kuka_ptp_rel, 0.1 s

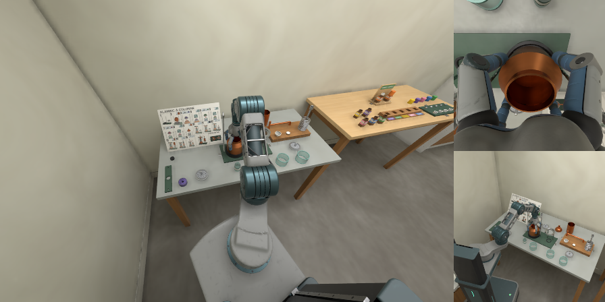R joints 41 -16 50 79 0 51 -53, 611 -306 101, 0 0 -100, 89 46 0, 114, tips 0 -65 157, 68 0 158, 0 67 158, -65 0 158. Torso joints 587. Base. Camera 8 122 837, 57 -34 -75, -51 -86 0

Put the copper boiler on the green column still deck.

PTP_REL {A1 -0.03, A2 0.06, A3 0.27, A4 -0.21, A5 0.00, A6 -0.02, A7 -0.03}
GRIP(98.5)
